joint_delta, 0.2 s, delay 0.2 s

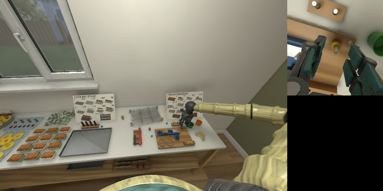R joints 108 82 45 110 82 63 41, 562 -560 98, 0 0 -100, -21 -98 0, 44. Torso joints 818. Base. Camera 133 -27 861, 77 -24 -60, -30 -95 0

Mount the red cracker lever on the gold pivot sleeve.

R514450509544506518591500
